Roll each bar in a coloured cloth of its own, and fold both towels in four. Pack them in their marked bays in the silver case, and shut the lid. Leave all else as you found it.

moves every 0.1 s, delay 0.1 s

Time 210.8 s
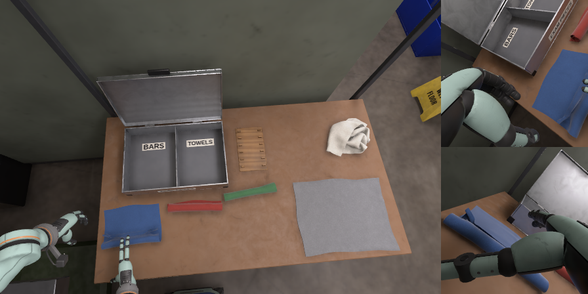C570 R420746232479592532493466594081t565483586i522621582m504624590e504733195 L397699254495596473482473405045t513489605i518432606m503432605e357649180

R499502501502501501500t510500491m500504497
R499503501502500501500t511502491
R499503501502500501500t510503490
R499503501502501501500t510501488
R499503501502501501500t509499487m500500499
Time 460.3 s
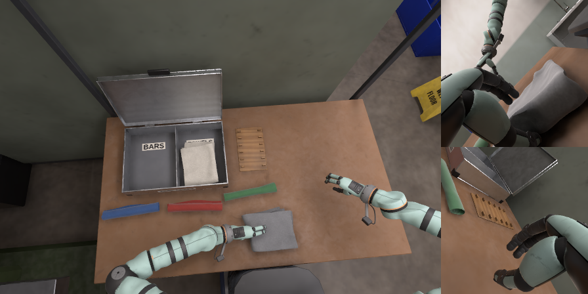C570 R606732298474594522429466562028t513519604i518560605m503559605e679660231 L537752257558580512421559484052t513493604i517429605m503429605e430710219

Lt500495500i500505500m500505500
Lt500496500i500505500m500505500
Lt500496500i500505500m500505500
Lt500496500i500505500m500505500
Lt500496500i500505500m500505500
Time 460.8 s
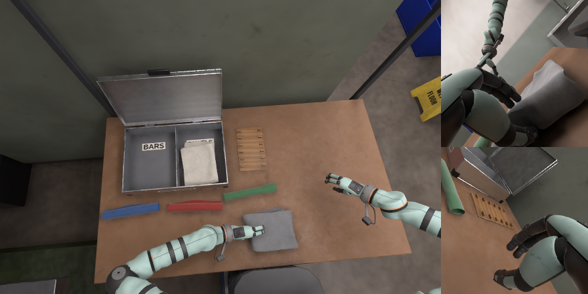C570 R606732298474594522429466562028t513519604i518560605m503559605e679660231 L537752257559580512421560484037t513486604i517437605m503437605e430711219

Lt500496500i500505500m500505500
Lt499496500i500505500m500505500
Lt499496500i500506500m500505500
Lt500496500i501506500m500505500
Lt500496500i501506500m500505500
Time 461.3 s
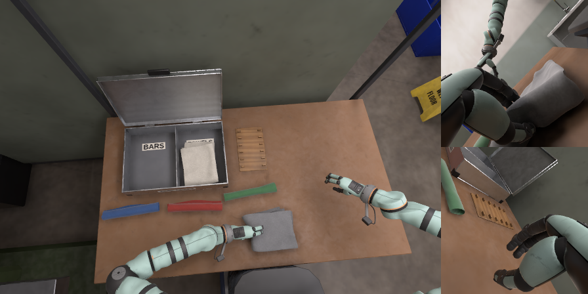C570 R606732298474594522429466562028t513519604i518560605m503559605e679660231 L537752257559580512421560484024t513481604i517444606m503444605e430711219

Lt500496500i500506500m500505500
Lt500496500i500506500m500505500
Lt500495500i500506500m500505500
Lt500495500i500507500m500505500
Lt500494500i500507499m500505500
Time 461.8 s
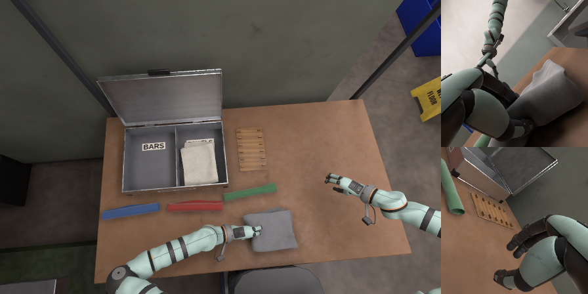C570 R606732298474594522429466562028t513519604i518560605m503559605e679660231 L537752257559580512421560484014t513477605i518451606m503450605e430711219

Lt500493500i500508498m500506500
Lt500494499m500507499
Lt500497499i499503499m500507499
Lt500493498i499503499m500505498
Lt501480494i498511496m501506496
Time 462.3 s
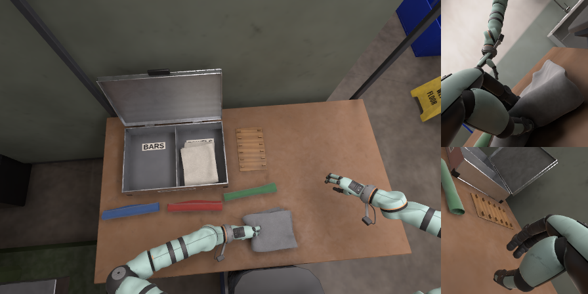C570 R606732298474594522429466562028t513519604i518560605m503559605e679660231 L537752257559580512421560484009t513477606i518456606m503456607e430711219

Lt503468488i498519491m501510494
Lt505461481i497524487m501513492
hold
hold
hold
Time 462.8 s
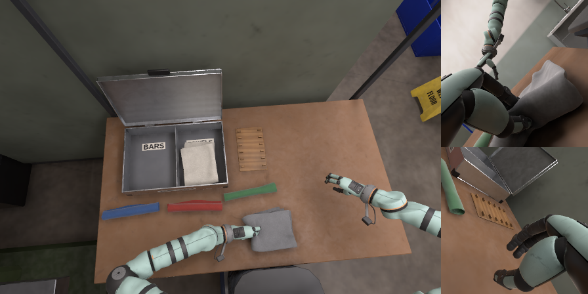C570 R606732298474594522429466562028t513519604i518560605m503559605e679660231 L537752257559580512421560484004t513473605i518457606m505456606e430711219

L499500499
hold
hold
Li497524487
hold
L500500499
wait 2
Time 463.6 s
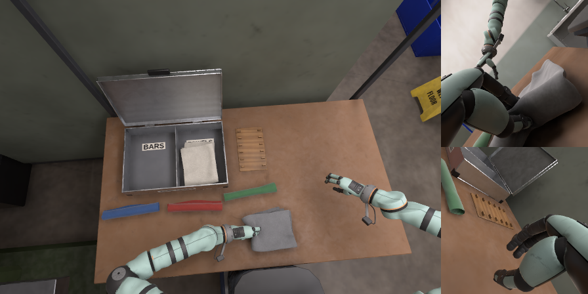C570 R606732298474594522429466562028t513519604i518560605m503559605e679660231 L537753257559580512421560484004t513473605i518457606m506456606e430711219

L499500499
hold
hold
hold
L499500499
hold
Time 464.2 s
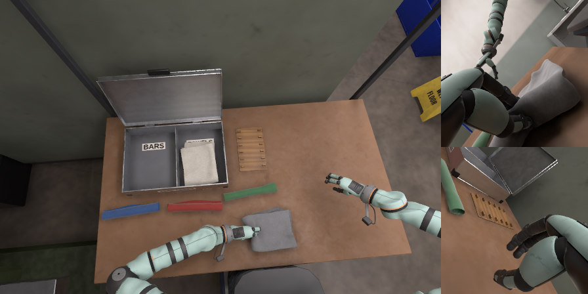C570 R606732298474594522429466562028t513519604i518560605m503559605e679660231 L537753257559580512421560484004t513473605i518457606m506456606e430712218

hold
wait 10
L501497500500500501500
L503493500499500504500
L507486501498501507500
L509478503498501509500
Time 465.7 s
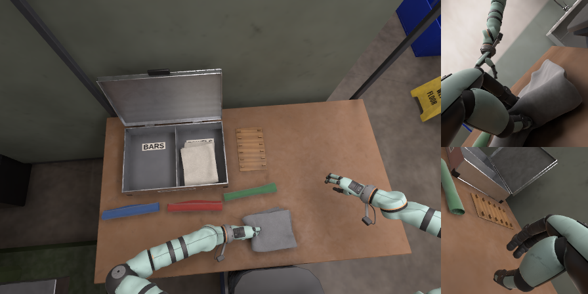C570 R606732298474594522429466562028t513519604i518560605m503559605e679660231 L537752257557582511420558484004t513473605i518457606m506456606e430708222

L509474503498500511500e525418553
L509474503498500513500e534416545
L509472505498500515500e541420533
L508469506497499515500e546420520
L507467508497497514500
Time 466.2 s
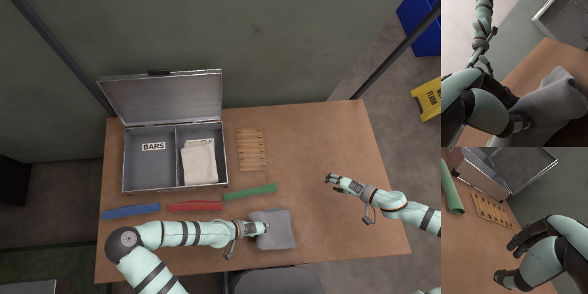C570 R606732298474594522429466562028t513519604i518560605m503559605e679660231 L542740259538592507410539482004t513473605i518457606m506456606e444667246

L505466510497495512500
L504466511498493510500e537441487
L504465512498493510500e536446481
L503465513497493510500e530455478
L501467512497493510500
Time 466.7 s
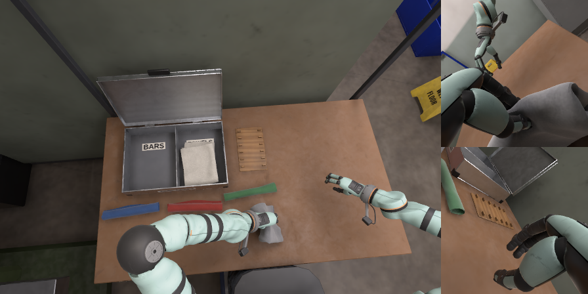C570 R606732298474594522429466562028t513519604i518560605m503559605e679660231 L544722265517598504406517471004t512474605i518458606m506456606e465631243

L497470513498491509500
L491474514498489506500
L484478516498487504500
L479482517498486503500e495493486
L476484517499485502500e492496488
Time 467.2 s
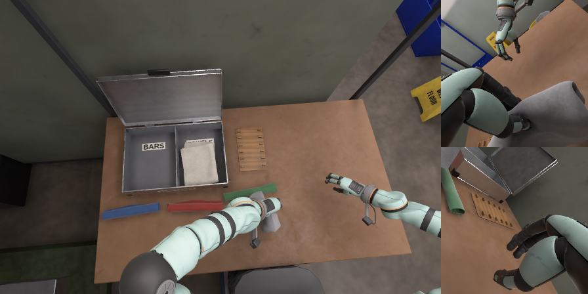C570 R606732298474594522429466562028t513519604i518560605m503559605e679660231 L540707274503600501412503452004t512474605i518458605m506456606e472617231

L474485517499485502500e492497488
L474485517499485502500e493497490
L475485517499485502500m499513493e492499492
L475485517499485503500e492500493
L474486518499485503500e492502495
